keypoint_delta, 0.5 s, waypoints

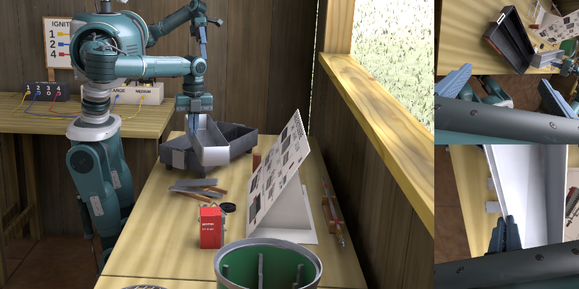R -63 510 1681, 0 100 -1, 98 0 19, 2. L -46 346 2307, 15 75 -65, -1 -66 -76, 110. Base. Camera 705, 1 31 95, 100 -2 0

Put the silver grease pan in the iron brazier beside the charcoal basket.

R512507573512500494493499511 L500500500
